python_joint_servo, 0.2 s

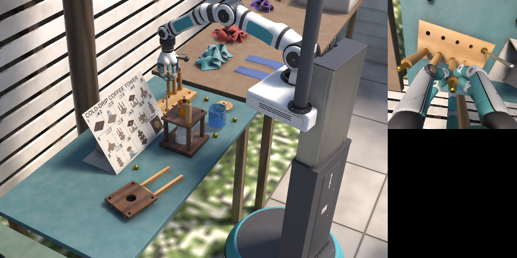R joints -2 70 53 0 56 -58, 767 31 150, 0 0 -100, 50 87 0, 16, tips 0 -16 145, 16 -5 145, 10 13 146, -9 13 145, -15 -5 145. Torso joints 846. Base. Camera -779 1612 1438, 53 -61 -59, -75 -66 0
arm.servo_j([-0.042, 1.229, 0.927, -0.001, 0.981, -1.006])
arm.gripper.move(0.016)
arm.move_thumb(0.000, -0.016, 0.145)
arm.move_index(0.016, -0.005, 0.145)
arm.move_middle(0.010, 0.013, 0.146)
arm.move_ring(-0.009, 0.013, 0.145)
arm.move_little(-0.015, -0.005, 0.145)
torso.move(0.846)
base.move(0.000, 0.000, 0.000)

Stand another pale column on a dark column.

arm.servo_j([-0.050, 1.124, 1.040, -0.001, 0.975, -0.999])
arm.gripper.move(0.001)
arm.move_thumb(0.000, -0.002, 0.137)
arm.move_index(-0.003, 0.001, 0.133)
arm.move_middle(-0.003, -0.005, 0.132)
arm.move_ring(0.003, -0.003, 0.133)
arm.move_little(0.004, 0.001, 0.133)
